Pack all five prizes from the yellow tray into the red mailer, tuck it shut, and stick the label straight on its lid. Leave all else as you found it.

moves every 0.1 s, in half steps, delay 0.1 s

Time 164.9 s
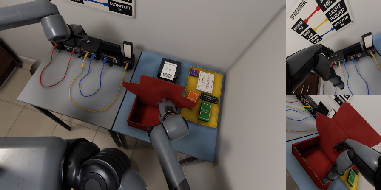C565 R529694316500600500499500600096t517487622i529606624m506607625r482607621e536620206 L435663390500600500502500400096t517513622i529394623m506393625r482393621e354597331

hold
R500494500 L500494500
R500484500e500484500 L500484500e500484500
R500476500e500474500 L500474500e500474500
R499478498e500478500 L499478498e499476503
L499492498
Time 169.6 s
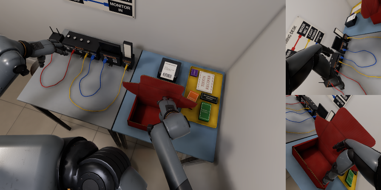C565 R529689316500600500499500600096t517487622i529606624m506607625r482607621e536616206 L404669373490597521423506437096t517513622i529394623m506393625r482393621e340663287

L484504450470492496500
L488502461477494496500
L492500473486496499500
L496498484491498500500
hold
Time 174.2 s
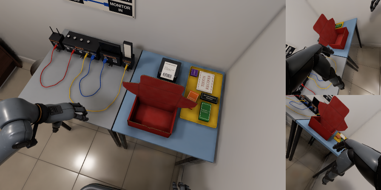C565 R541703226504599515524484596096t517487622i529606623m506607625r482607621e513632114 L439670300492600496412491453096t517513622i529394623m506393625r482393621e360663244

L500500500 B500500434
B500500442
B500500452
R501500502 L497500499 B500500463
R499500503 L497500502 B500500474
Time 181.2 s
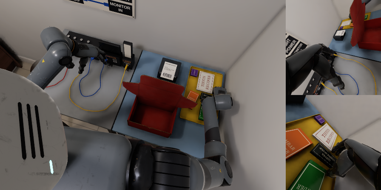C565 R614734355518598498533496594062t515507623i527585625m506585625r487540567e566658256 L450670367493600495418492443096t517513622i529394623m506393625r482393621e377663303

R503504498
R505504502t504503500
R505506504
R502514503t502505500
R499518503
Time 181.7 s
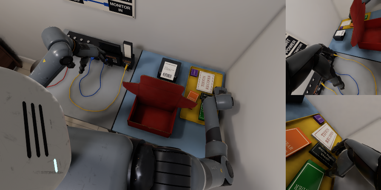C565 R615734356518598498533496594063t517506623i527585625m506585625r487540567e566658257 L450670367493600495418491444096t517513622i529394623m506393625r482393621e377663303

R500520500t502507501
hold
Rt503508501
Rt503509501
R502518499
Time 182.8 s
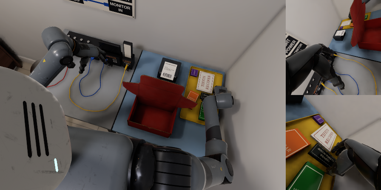C565 R616734357518598498533496594057t518511624i527585625m506585625r487540567e566658258 L450670367493600495418491443096t517513622i529394623m506393625r482393621e377663303

Rt501504500
hold
R502520499
hold
Rt501506500i500497500m500497500
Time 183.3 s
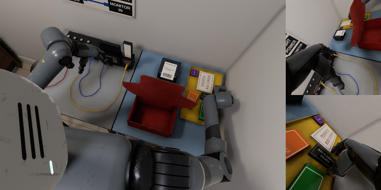C565 R615734358518598498533496594059t516509624i527585625m506585625r487540567e566658259 L450670367493600495418492443096t517513622i529394623m506393625r482393621e377663303

R503516496i500495500m500495500
R502512495t501506500m500495500
R503510494i500495500m500495500
R502510492i500495500m500495500
R501510493t501505500i500495500m500495500
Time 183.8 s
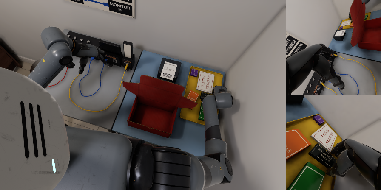C565 R615734357517598498533496594051t516511623i526579625m506579625r487540567e566658258 L450670367493600495418491443096t517513622i529394623m506393625r482393621e377663303

R501510493t500505500i500495500m500495500
Rt500505500i500495500m500495500
Rt500505500i500495500m500495500
Rt500505500i500495500m500495500
Rt500501500i499495500m500495500
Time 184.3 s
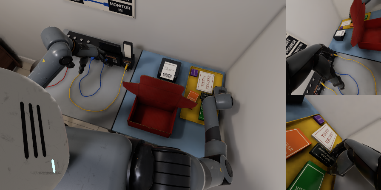C565 R615734356518598498533496594040t516514623i526571625m506571625r487540567e566658257 L450670367493600495418492443096t517513622i529394623m506393625r482393621e377663303

Rt501505500i500498499m500499499
Rt501513498i500495498m500496498r500500498
Rt502522497i499492498m500493497r500500497
Rt502524496i499491498m500491497r500500497
Rt502524496i499490498m500490497r500500497
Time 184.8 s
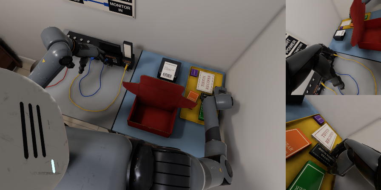C565 R615734356518598498533496594037t516516623i526569624m506570624r487540565e566658257 L450670367493600495418492443096t517513622i529394623m506393625r482393621e377663303

R502510499i499489497r500500497
R501504497r500500497
R500478491502498499500r500500497
R495448482
R485430460500498500500t502517497i499492498m500493498r500501497
R470436434500496500500t502519497i499491498m500492498
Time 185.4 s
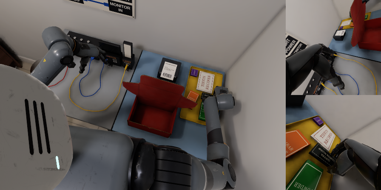C565 R615729354518598499532495594036t516517623i526569624m506569624r487540560e568656252 L450671368493600495418491444096t517513622i529394623m506393625r482393621e377663303

R459454418500496500500t502521496i499490498m500491497r500501498
R452470414t503523496i499489498m500489497r500501499e493472401
R444478416t503523495r500501499
R437480420498502501500r500501499
R431478426498506501500t502523495i499488497
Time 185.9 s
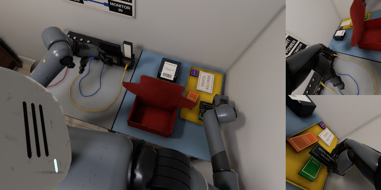C565 R604717334518598499530495595036t517517623i526569625m506570625r487542557e567650227 L450670367493600495418491444096t517513622i529394623m506393625r482393621e377663303

R427474431500506500500
R422474434500504500500
R418476438
R414478445
R410482449499498503500
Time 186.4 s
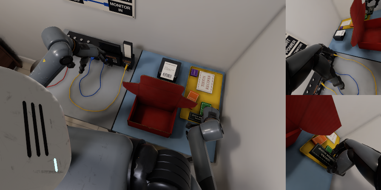C565 R584710315519598499534495594036t517517623i526569625m506570625r486543556e554647206 L450670367493600495418491443096t517513622i529394623m506393625r482393621e377663303

R407488456498496501500
R403494465
R400494480500498500500e445500476
R401490495501498502500e456508490
R410482523499496503500e473530513
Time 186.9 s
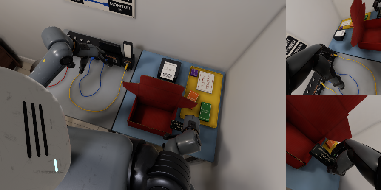C565 R558707305519598499532495595036t517517623i526569625m506570625r486543556e537644195 L450670367493600495418491443096t517513622i529394623m506393625r482393621e377663303

R419478547e487552539
R432500563498496501500
R446532567
R465564552
R479584532
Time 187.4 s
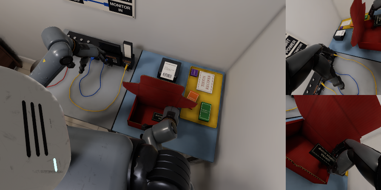C565 R536708319518598499529496596036t517517623i526569625m506570625r486543556e531660208 L450670368493600495418491443096t517513622i529394623m506393625r482393621e377663303

R488586516
R495576507503498501500
R499556503
R501540502
R500532500t501519496i499490497m500491497
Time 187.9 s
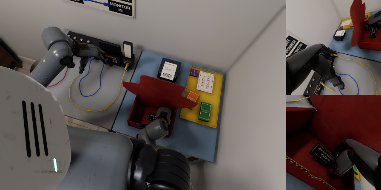C565 R534728322518598499528495596036t517517623i526569625m506570625r486543556e528664212 L450670367493600495418491443096t517513622i529394623m506393625r482393621e377663303

R500530500t501516498i499492498m500492498e501504506
R500524500e503504505
R500518500
R500510500t501517497
hold
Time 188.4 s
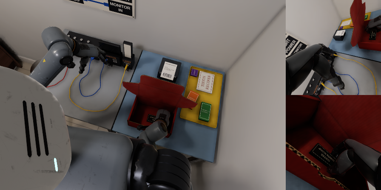C565 R534734322518598500529495596037t516516624i526569625m506569625r486543556e528665213 L450670367493600495418491443096t517513622i529394623m506393625r482393621e377663303

Rt502519497i499491498m500492497
R502504499t503521496i499490498m500490497
R500500500t503524495i499489497m500489496
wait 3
Rt503520496i499491498m500491497
R502502499t501508499i500496499m500496499
Rt500499500i500501500m500501500
Rt500499500i500501500
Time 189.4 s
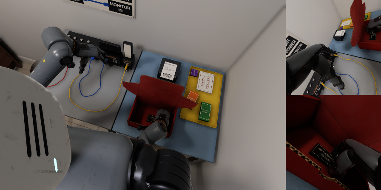C565 R534734322518598500528495596038t516516624i526570625m506570625r486543556e528665213 L450670367493600495418491443096t517513622i529394623m506393625r482393621e377663303

Rt500498500i500501500m500501500
Rt500498500i500502500m500502500
Rt500495500i500505500m500505500r500500501
Rt501490500i501513500m500513499r500499505
Rt501486500i501513500m500513500r500497506
Rt501486500r500498507
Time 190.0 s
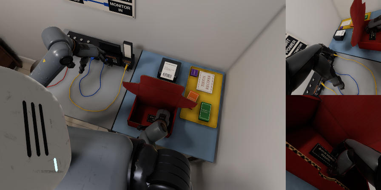C565 R534734322518598500528495596048t516512623i526577625m506577625r487542558e528665213 L450670367493600495418491443096t517513622i529394623m506393625r482393621e377663303

Rm500503500r500499505
Rt501494499r500500504
Rt502497499
Rt502499500
R500502500t502501500
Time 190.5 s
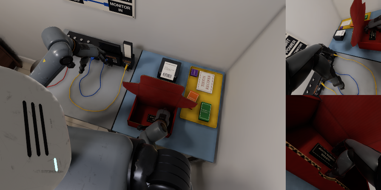C565 R534734322518598499528495596070t516499623i527586625m506586625r487540566e528665213 L450670367493600495418491443096t517513622i529394623m506393625r482393621e377663303

Rt501502500
Rt501503500
Rt501504501
Rt501504501
Rt501505501
Rt501506501
Rt502506500
Rt502507500
Rt502507500
Rt501506500
Rt501506501
R501498502
R502468499
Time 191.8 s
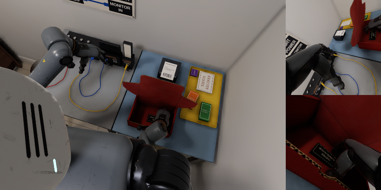C565 R534734322518598499528496596065t517505623i527586625m506586625r487540566e528665213 L450670367493600495418491443096t517513622i529394623m506393625r482393621e377663303

R504428495
R508402486502500499500t500499500
R513398474503500498500
R525408454506500499500t499499500
R538424437508500498500e516424425
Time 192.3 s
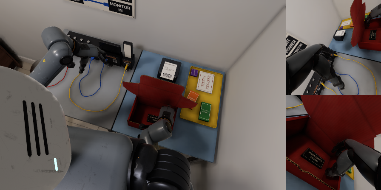C565 R536713318519598502528493596061t518508624i527586625m506586625r487540566e530660207 L450670367493600495418491443096t517513622i529394623m506393625r482393621e377663303

R555452426510500497500
R570478424511498499500
R583498440507498501500
R594506464505500502500
R602508498505500504500
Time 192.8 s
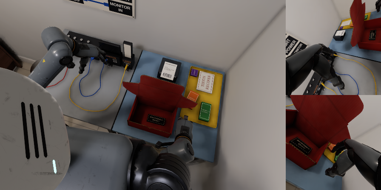C565 R554704301519598510527485595061t517508624i527586625m506586625r487540566e533637188 L450670367493600495418491444096t517513622i529394623m506393625r482393621e377663303

R599504530503502505500
R591496557503504505500
R579492573504506507500e590510560
R564490586504508507500e579522568
R550488594506510506500e557538574
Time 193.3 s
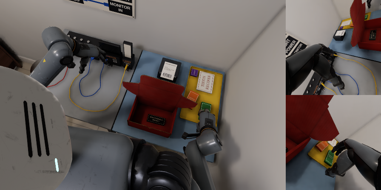C565 R579704313513598513531484594061t517508624i527586625m506586625r487540566e554635197 L450670367493600495418491443096t517513622i529394623m506393625r482393621e377663303

R538488602509510504500e540550581
R528490608511510503500e531554585
R520494610509506504500e527550590
R515498610507502505500e525540594
R511504611506494506500
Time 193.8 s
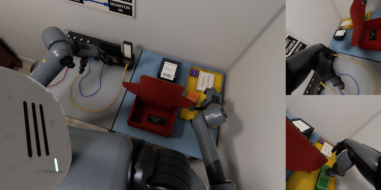C565 R587702342509598519539479590061t517508624i527586625m506586625r487540566e566647220 L450670367493600495418491443096t517513622i529394623m506393625r482393621e377664303

R510512609507488508500
R512518608502484508500
R512522608499480507500
R511524606496480505500
R511528602491482505500
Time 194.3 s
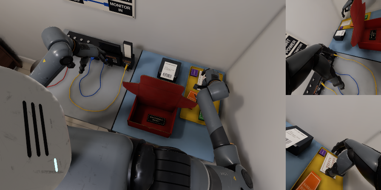C565 R590706372499598521529480594061t517508624i527586625m506586625r487540566e574649248 L450670367493600495418491443096t517513622i529394623m506393625r482393621e377663303

R509534598488488502500
R505542596486496499500
R498554579485500497500
R494564558484504495500
R492562532485506494500
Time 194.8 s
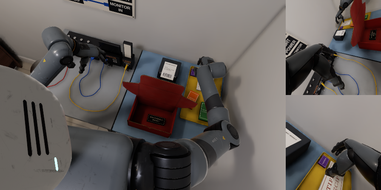C565 R592718396497600508523493597061t517508624i527586625m506586625r487540566e570646282 L450671368493600495418491443096t517513622i529394623m506393625r482393621e377663303

R491552512489504492500
R496532500494502494500
hold
hold
hold
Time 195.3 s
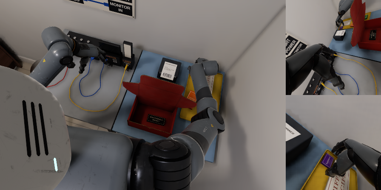C565 R591726399501600501526498597061t517508624i527586625m506586625r487540566e561647294 L450670367493600495418491443096t517513622i529394623m506393625r482393621e377663303

hold
hold
R498510505500498500500
R496520509
R496522509500498500500
R497520504
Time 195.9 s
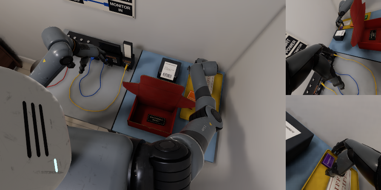C565 R591729399500600501525498597061t517508624i527586625m506586625r487540566e559647297 L450670367493600495418491443096t517513622i529394623m506393625r482393621e377663303

R499516498
R499512494
R498512492
R498514492
R500512496
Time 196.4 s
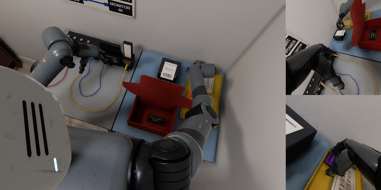C565 R590733399500600502524498597061t517508624i527586625m506586625r487540566e557648299 L450670367493600495418491443096t517513622i529394623m506393625r482393621e377663303

R499508498
hold
Rt500500499
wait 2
Rt501503500i500498500m500497500
Rt500506501i500496500m500495500
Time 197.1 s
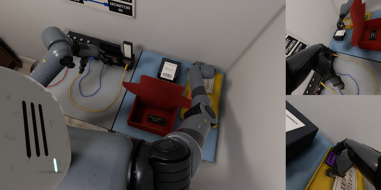C565 R590734398500600501524499597062t516507623i527586625m506586625r487540566e556648299 L450670367493600495418491443096t517513622i529394623m506393625r482393621e377663303

Rm500495500
Rt500506500i500496500m500495500
Rt501504500i500496500m500495500
Rt501504500i500495500m500495500
Rt501505500i500495500m500494500
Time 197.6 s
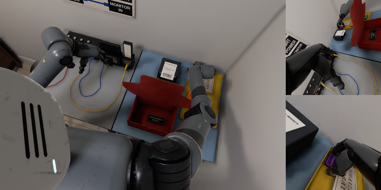C565 R590734398500600501524499597052t516511624i527581625m506579625r487540566e556648299 L450670367493600495418491443096t517513622i529394623m506393625r482393621e377663303

Ri499495500m500494500
Ri499494500m500494500
Rt501500500i500497500m500500499
Rt500507499m500497498
Rt501514499i500496499m500495498r500500497
Rt501519498i500493498m500492498
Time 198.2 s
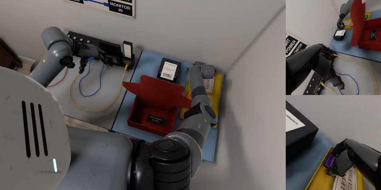C565 R590734398500600501524499597047t517511623i526575625m506573624r487540566e556648299 L450670367493600495418491443096t517513622i529394623m506393625r482393621e377663303

Rr500500497
Rt501519498i499492499m500491498r500500497
Rt501518498r500500497
Rm500492498r500500497
R502498499t502518498r500500497
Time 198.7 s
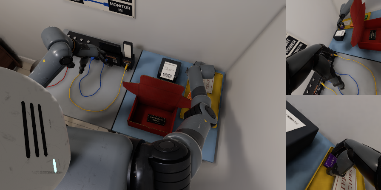C565 R590734398500600501524499597045t516512623i526573625m506572624r487540561e556648299 L450670367493600495418491443096t517513622i529394623m506393625r482393621e377663303

R503470494
R506434485501504502500
R510416465502510503500r500501498
R512416443503516505500e567488406
R514426426503522505500
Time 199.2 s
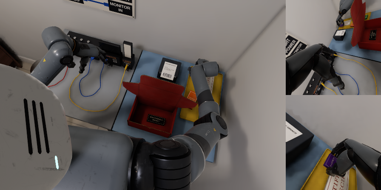C565 R591723395500600502528498596044t516512624i526574625m506573624r487541558e565648287 L450671368493600495418491443096t517513622i529394623m506393625r482393621e377663303

R513440417501528506500r500502499
R512456411500536504500
R510468403502542503500
R505480394501546502500
R501490390501550502500
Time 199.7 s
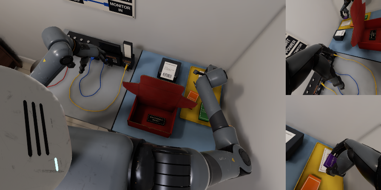C565 R595708372497600505554497584044t516512624i526574625m506573624r486543556e576647260 L450670368493600495418491444096t517513622i529394623m506393625r482393621e377663303

R491500386500550500500
R483506383500546500500e476510408
R474510384500536500500e474502407
R464510385500526500500e471496406
R449506391499512498500e470484405
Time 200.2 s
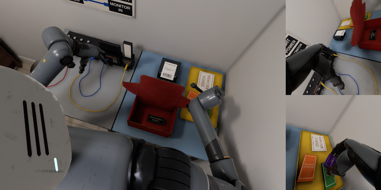C565 R592707342500600508584496555044t516512624i526574625m506573624r486543556e571649234 L450670367493600495418491443096t517513622i529394623m506393625r482393621e377663303

R435500399497498499500e469472407
R424496409497484499500e472460413
R415494417497476499500e474452416
R408496425497472499500e474450428
R403500433497470499500e472452438
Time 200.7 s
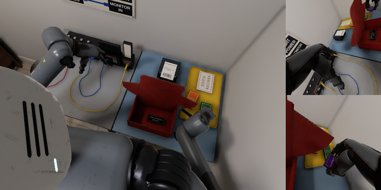C565 R574706316501600507581494559044t516512624i526574625m506573624r486543556e563641210 L450671367493600495418491444096t517513622i529394623m506393625r482393621e377663303

R397506438499470498500e468462447
R394512445499472498500e467474457
R391510460499474498500e470490471
R386506476501476497500e477508488
R389498502501476497500
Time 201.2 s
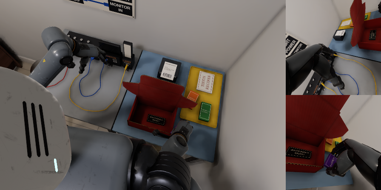C565 R543707300503600507560493579044t516512624i526574625m506573624r486543556e553633196 L450670367493600495418491443096t517513622i529394623m506393625r482393621e377663303

R395492526499476498500
R405486548497476499500
R415486565496478500500
R424498581494478501500e490594590
R432516588495478503500e488588603
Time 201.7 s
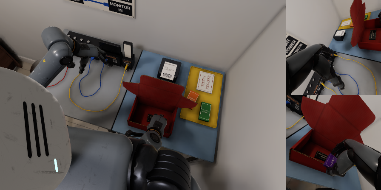C565 R519705309504600507544492589044t516512624i526574625m506573624r486543556e550649205 L450670367493600495418491443096t517513622i529394623m506393625r482393621e377664303

R447546582495482503500e485570593
R463574569495486503500e484550575
R478584547496492505500e487530551
R489582526497496504500e490518531
R497566511
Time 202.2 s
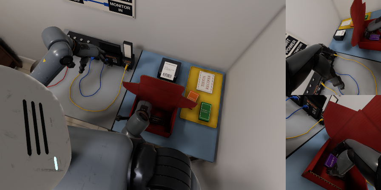C565 R506719328501600502530498595044t516512624i526574625m506573624r486543556e546666227 L450670368493600495418491443096t517513622i529394623m506393625r482393621e377663303

R501546502
R500536500
R500532500
R501526502
R500520500
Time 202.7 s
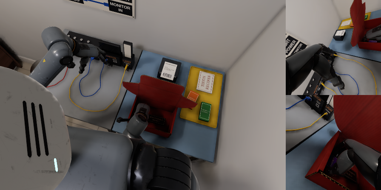C565 R505732330501600501530498595044t516512624i526574625m506573624r486543556e544668230 L450670367493600495418491443096t517513622i529394623m506393625r482393621e377663303

R500512500
hold
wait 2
R500500500
hold
hold
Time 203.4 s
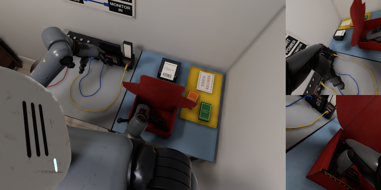C565 R505734330500600501530499595044t516512624i526574625m506573624r486543556e543668230 L450670367493600495418491443096t517513622i529394623m506393625r482393621e377663303

hold
Rt502516498m500494499
Rt501507500i500497500m500497500
R502502499t500499500i500501500m500500499
Rm500501500
Rt500498500i500501500m500501500
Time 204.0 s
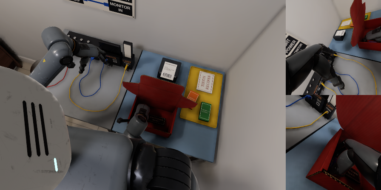C565 R505734330500600502530498595047t517511624i526575625m506574625r486543556e543668230 L450670367493600495418491443096t517513622i529394623m506393625r482393621e377663303

Rt500498500i500502500m500502500
Rt500496500i500504500m500504500
Rt500491500i501511500m500512500r500498504
Rt500491500i501509500m500510500r500497506
Rt500492500r500498507
Rr500500506
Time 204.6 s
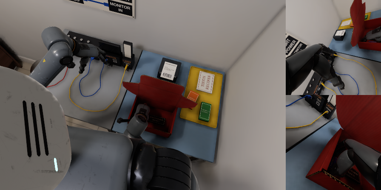C565 R505734330500600501530499595065t517503624i527586625m506585625r487540561e543668230 L450670367493600495418491443096t517513622i529394623m506393625r482393621e377663303

Rr500500504
R500500500r500500503
R502474499t500500499
R501436497
R501408493497502499500t500504500
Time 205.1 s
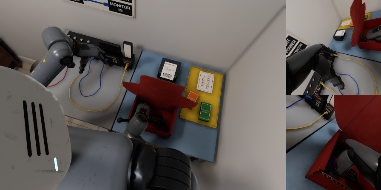C565 R505728329500600502530498595069t517501623i527586625m506586625r487540567e544667229 L450670368493600495418491443096t517513622i529394623m506393625r482393621e377663303

R502398487492504498500t500506501e506496499
R515404478486508496500e506496499
R534418467482510496500e506496494
R561446462480510497500t500502500e514488483
R584476462478510498500e525476475
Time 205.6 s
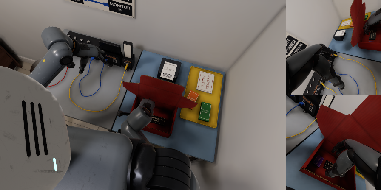C565 R513706322502599489537509593063t517507624i527586625m506586625r487540567e547665226 L450671367493600495418491443096t517513622i529394623m506393625r482393621e377664303

R602494469479506503500
R610502476483502507500
R615504480490498508500
R615504480496494509500
R613504474502494508500
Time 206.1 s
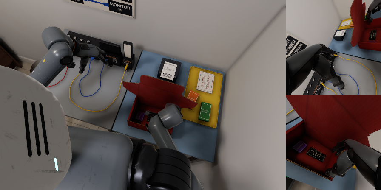C565 R539705315497597477537523590062t517508624i527586625m506586625r487540567e554656218 L450670367493600495418491443096t517513622i529394623m506393625r482393621e377663303

R612504467509494504500
R610506467514494501500
R608508472518496499500
R603514491519500497500
R597518515518504495500
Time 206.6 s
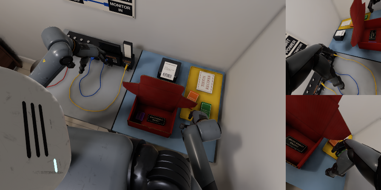C565 R569707308494599487531514594062t517508624i527586625m506586625r487540567e557641204 L450670367493600495418491444096t517513622i529394623m506393625r482393621e377663303

R587522541517506493500
R573526562513506490500
R561536576511504491500
R553542583508502493500
R544548579503498496500
